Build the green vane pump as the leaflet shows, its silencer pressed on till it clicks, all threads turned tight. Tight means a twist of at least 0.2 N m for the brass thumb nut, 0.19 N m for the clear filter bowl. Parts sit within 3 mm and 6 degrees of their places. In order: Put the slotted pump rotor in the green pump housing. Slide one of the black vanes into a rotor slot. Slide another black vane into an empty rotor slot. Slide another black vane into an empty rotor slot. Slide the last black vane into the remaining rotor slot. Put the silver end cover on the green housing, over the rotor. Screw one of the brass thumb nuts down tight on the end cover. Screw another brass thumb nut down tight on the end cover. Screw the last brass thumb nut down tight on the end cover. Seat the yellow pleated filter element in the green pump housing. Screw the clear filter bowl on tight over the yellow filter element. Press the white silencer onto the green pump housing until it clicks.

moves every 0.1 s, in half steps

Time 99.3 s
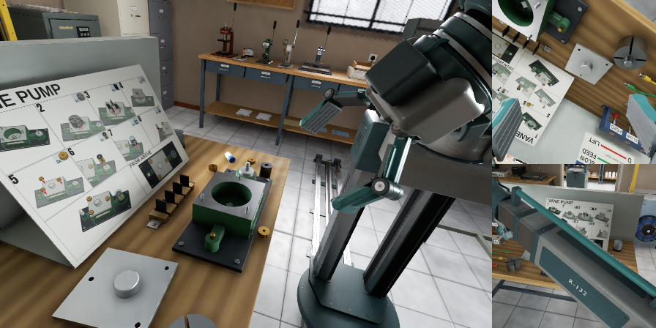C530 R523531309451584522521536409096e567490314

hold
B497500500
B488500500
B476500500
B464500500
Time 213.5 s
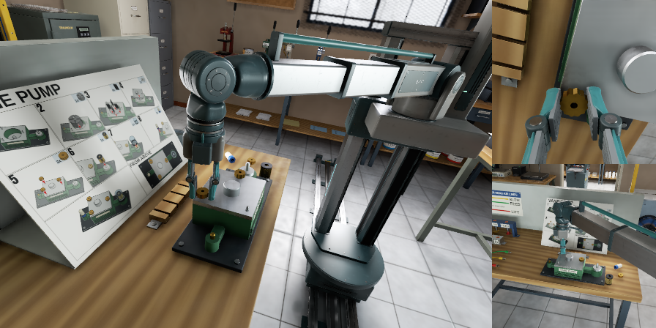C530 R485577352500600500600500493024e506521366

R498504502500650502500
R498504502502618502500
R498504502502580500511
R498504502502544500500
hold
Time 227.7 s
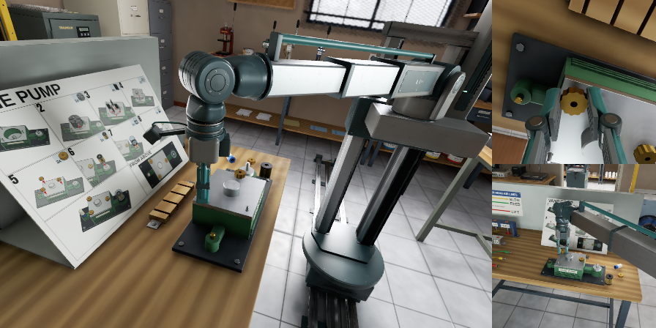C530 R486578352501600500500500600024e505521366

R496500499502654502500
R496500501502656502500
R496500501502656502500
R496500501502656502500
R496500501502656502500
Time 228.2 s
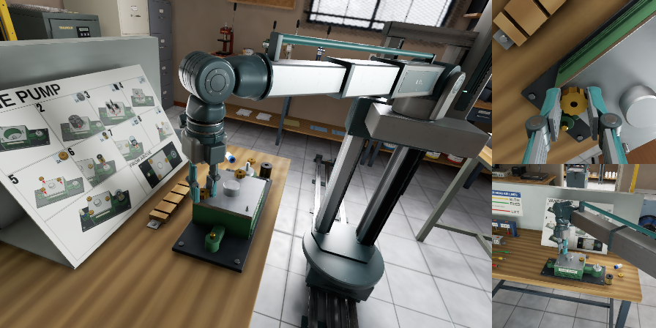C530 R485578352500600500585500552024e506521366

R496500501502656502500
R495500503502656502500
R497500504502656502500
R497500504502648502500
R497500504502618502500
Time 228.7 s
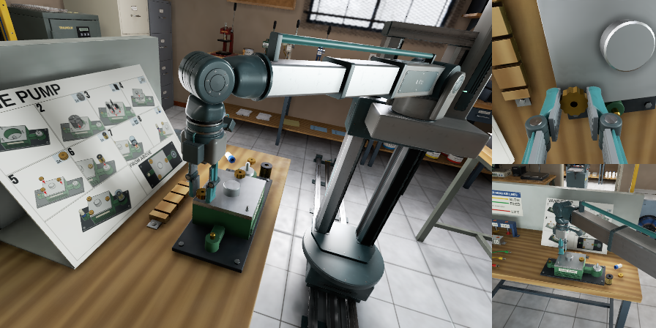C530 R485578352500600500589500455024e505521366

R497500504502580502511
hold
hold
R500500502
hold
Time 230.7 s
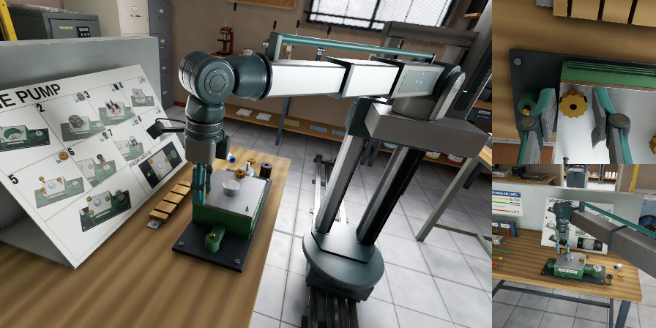C530 R485578352500600500501500600036e505521366

R500498500500344500500
R500500498500344500500
R500500498500346500500
R500500500500346500500
R500500500500344498500
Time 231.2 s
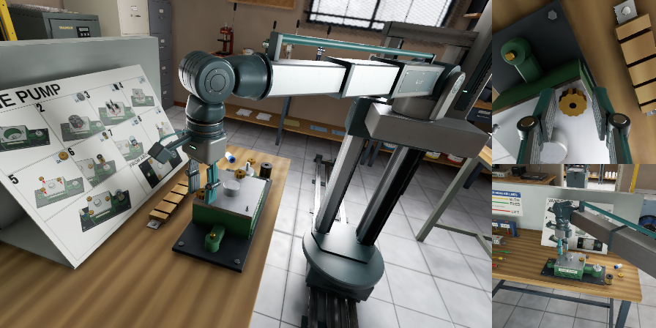C530 R485578352500600500421500561036e506521366

R500500500500344498500
R500500500502344498500
R500500500500344500500
R500500500500344500500
R500500500500346500500
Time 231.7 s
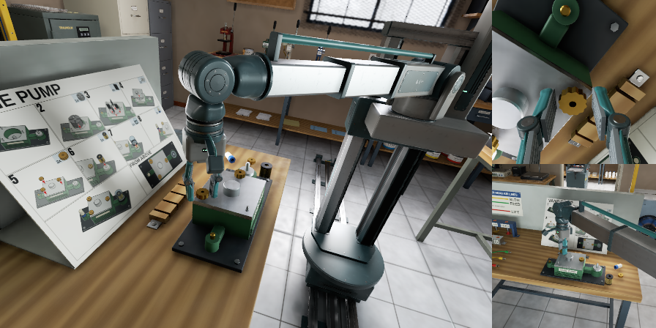C530 R485578352500600501407500463036e505521366

R500500500500346500500
R500500500500346500500
R500500500500344498500
R500500500500344498500
R500500500500352498500
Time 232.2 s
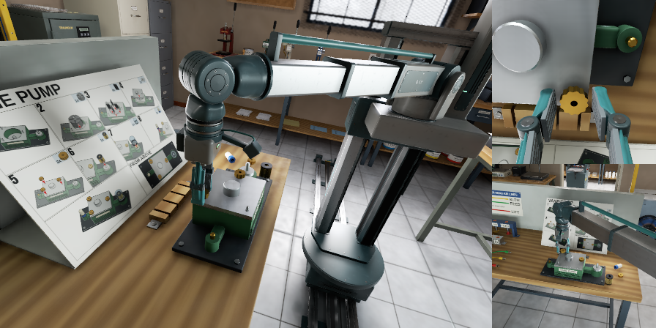C530 R485578352500600501494501400036e505521366

R500500500500390500500
hold
R500498500500472500500
R500498500500490500464
hold
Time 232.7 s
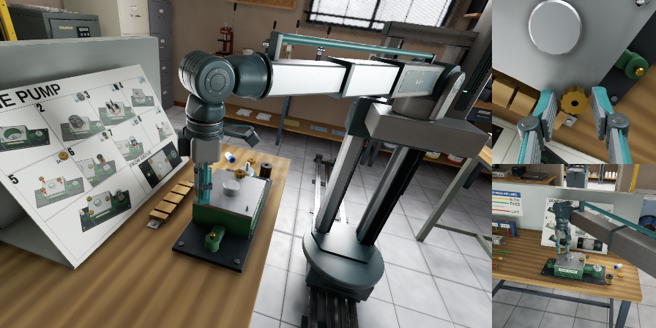C530 R485577352500600500531501405031e506521366

R500500500500500500500
hold
hold
hold
hold
hold
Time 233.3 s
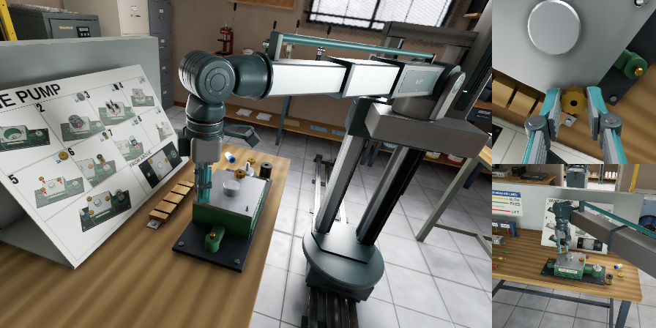C530 R485577352500600500531500405025e506521366

R500500502500546500500
R500500502500590500500
R500502502500630500500
R500502502500646502500
R500502500500652502500
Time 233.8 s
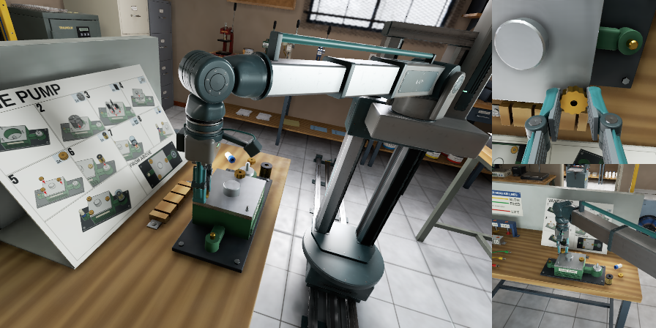C530 R485577352500600500478500402025e505521366

R500502500500652502500
R500502500500654502500
R500502500500654500500
R498502500500654502500
R498502500500654502500
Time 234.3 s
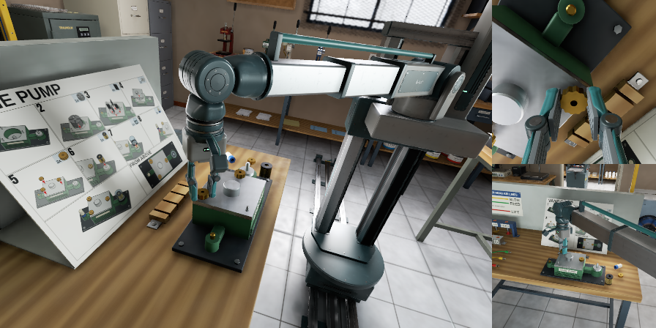C530 R485577352500600501406500467025e505521366

R498502500500654502500
R498502498500654502500
R498502498500654502500
R496502497500654502500
R496502499502654502500
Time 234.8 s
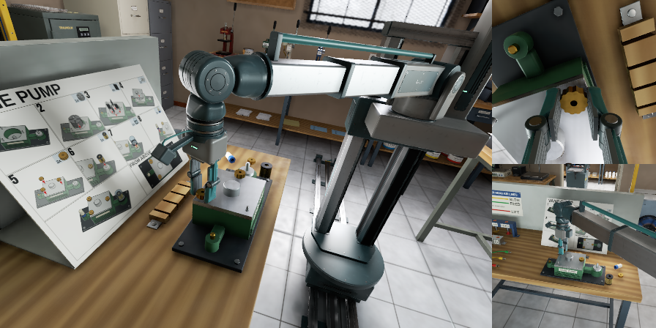C530 R486577352501600500422500563025e505521366

R496502499502652502500
R496502499502652502500
R496502499502654502500
R496502499502654502500
R496502499502654502500
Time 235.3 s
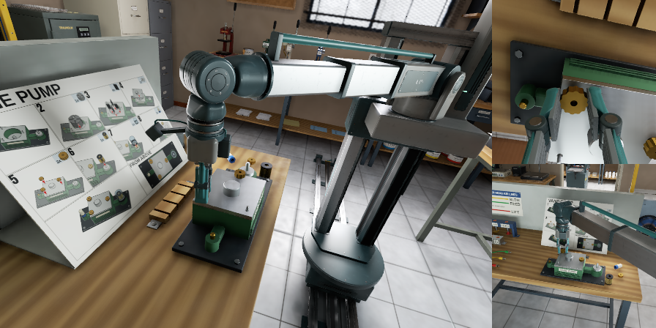C530 R486577352500600500502500600025e506521366

R496502501502654502500
R496502501502654502500
R496502501502654502500
R496502501502654502500
R495502503500654502500
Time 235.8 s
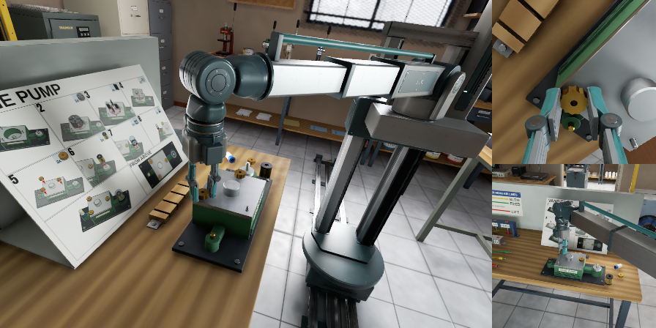C530 R485577352500600500591500541025e506521366

R495502503500654502500
R497502504500654502500
R497502504502648502500
R497502504502616502500
R497502504502578502511
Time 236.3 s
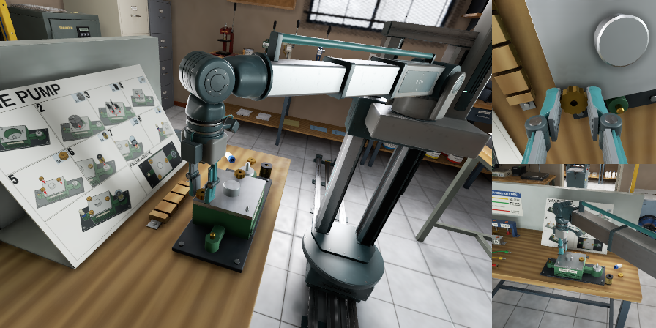C530 R485578352500600500585500448025e505521366

R499502504502542502500
hold
R500500500
R500500498500494500500
R500500498500456500500
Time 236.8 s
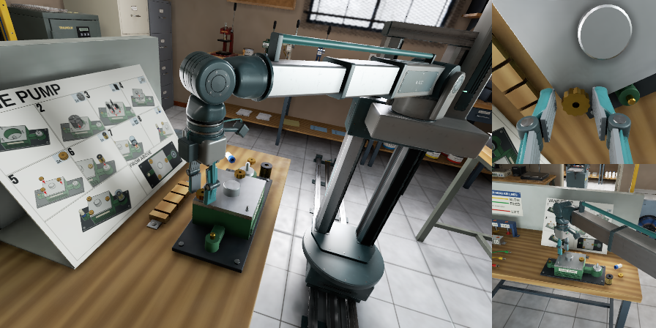C530 R485578352499600501574501433036e506521366

R500500500500412498500
R500500500500376498500
R500500500500358498500
R500500500500352500500
R500500500500350500500
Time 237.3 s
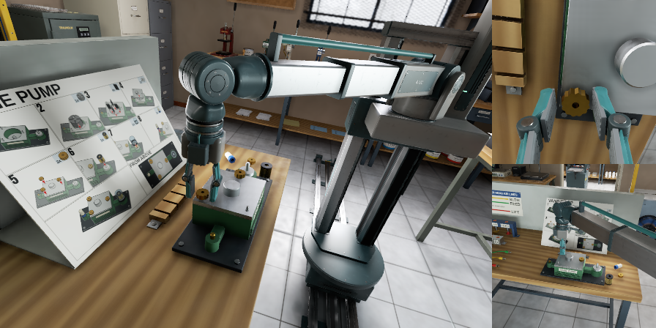C530 R485578352500600500600500499036e506521366

R500500500500350500500
R500500500500350498500
R500500500500350498500
R500500500500348498500
R500500500500348500500
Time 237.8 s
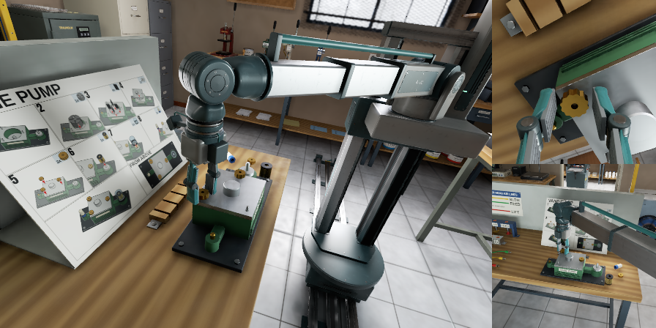C530 R485578352500600500555500584036e505521366

R500500500500348500500
R500500500500350500500
R500500500500350498500
R500500500500350498500
R500500500500356498500
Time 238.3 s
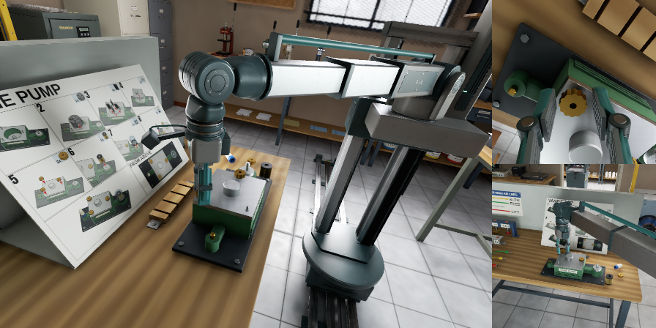C530 R485578352500600500459500591036e505521366

R500500500500394500500
R500500500500436500500
hold
R500500500500490500464
hold
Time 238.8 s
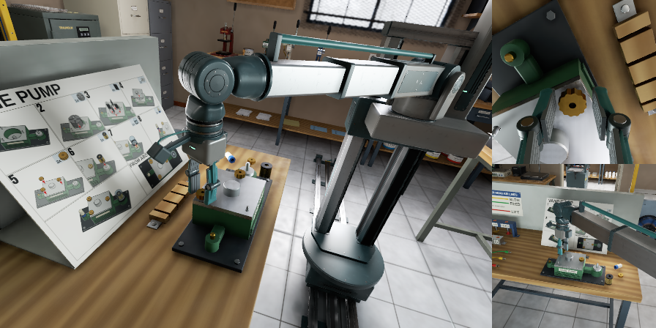C530 R485578352500600500422500563035e505521366

hold
hold
hold
hold
hold
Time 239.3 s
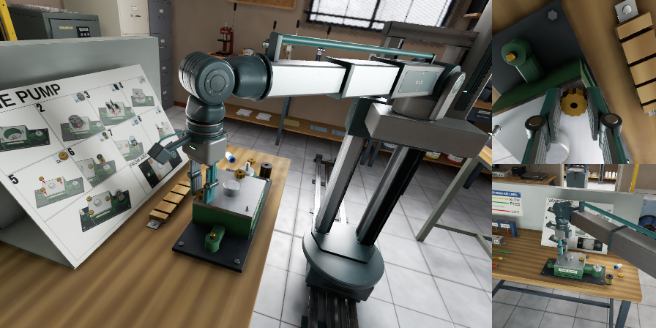C530 R485578352500600500422500562025e505521366

hold
R498500502502542500500
R498500502502580500500
R498500502502616502500
R498500502500628502500
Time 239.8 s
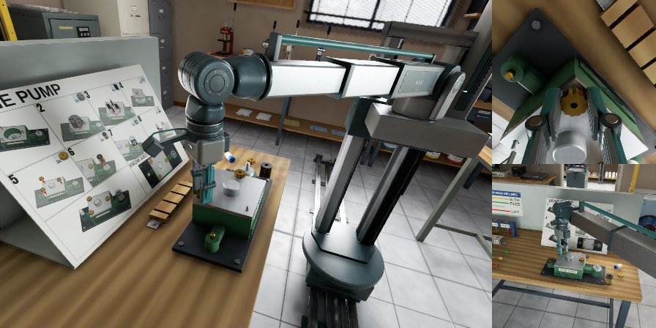C530 R485578352501600500444500583025e505521366

R498500502500634502500
R498500502500636502500
R498500502500636502500
R498500502500636502500
R498500500500636502500
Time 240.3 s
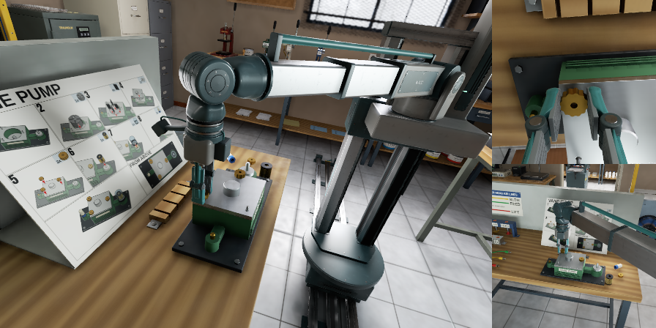C530 R485578352500600500536500593025e506522366

R498500500500638502500
R498500500500638502500
R498500500500634502500
R498500500500622502500
R498500500500608502500
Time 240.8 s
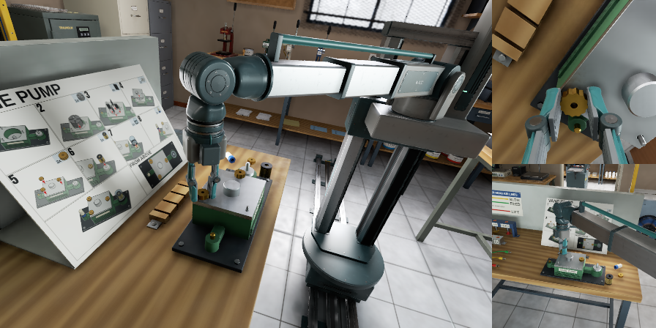C530 R485578352500600500594500533025e506522366

R498500500500596502500
R498500500500586502500
R498500500500564502500
hold
R498500500500520500500
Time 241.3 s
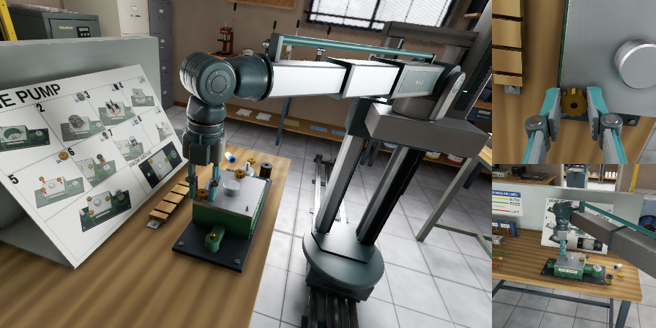C530 R485578352500600500600500490025e506522366

hold
hold
hold
R498500500500504500512
hold
hold
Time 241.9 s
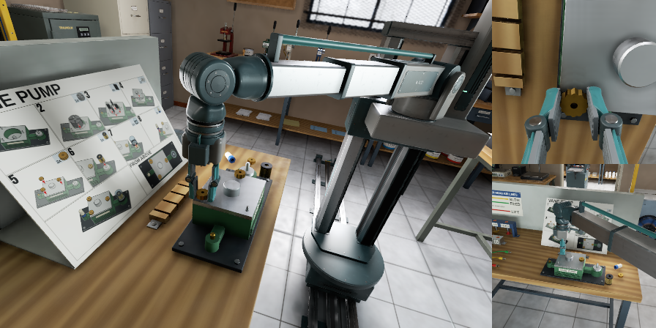C530 R485578352500600500599500488025e506522366

R498498500
hold
hold
R500496500500498500500
R500472502500492500500
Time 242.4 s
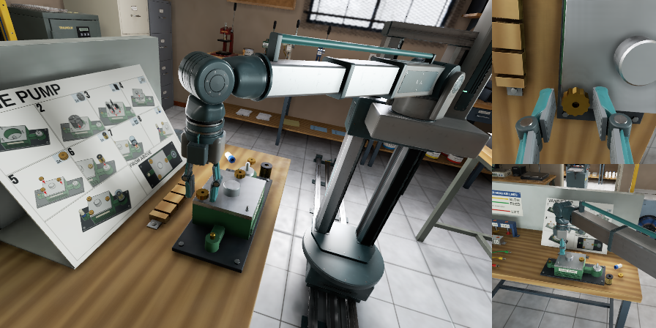C530 R485578352500600500599500487037e505521366

R505446509500480500503
R518446543500454500500
R537464582500428500500
R551488621500406500500
R562500642500396500500
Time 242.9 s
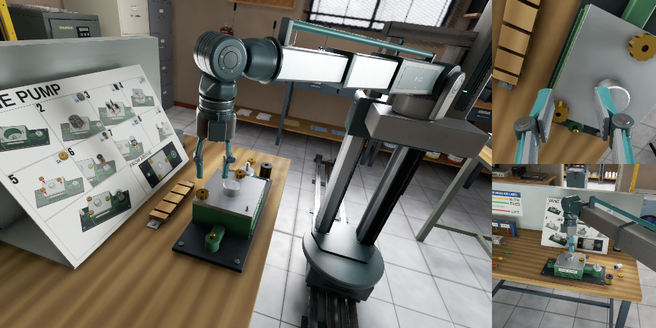C530 R490570364500600500597500525040e510515375

R567506651500390500500
R568508655500388500500
R568510655500386498500
R566510657500386498500
R568510655502386498500
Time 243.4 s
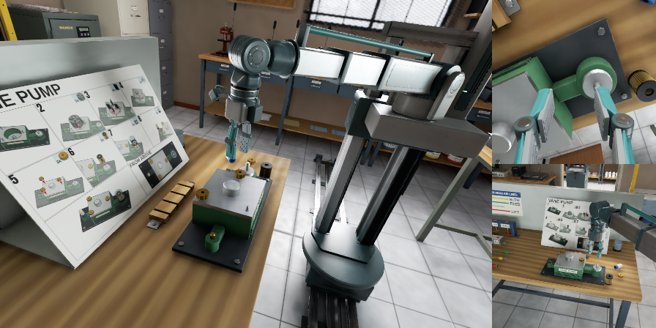C530 R503572394500600499554501584040e523516403

R566510655502386500500
R564512647502382500500
R559518636500380500500
R552540617500384498500
R542566597500390498500
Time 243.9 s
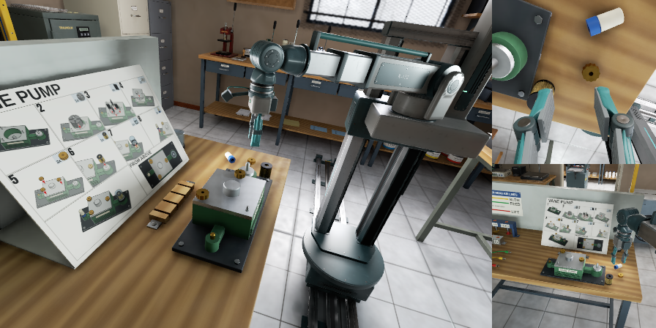C530 R513575419500600499487501599040e536519428

R529584567500406500500
R517586539502424500500
R508562515502450500500
hold
R500514502500490500500
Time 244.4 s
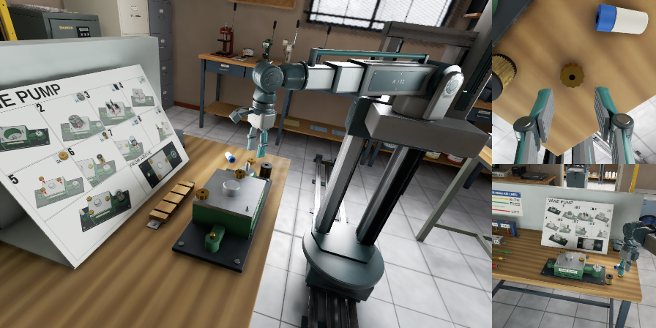C530 R517589428500600500442500582040e540531435

hold
hold
R500500500
R498502498500504500500
R493512493500524500500
R486526488500546500500
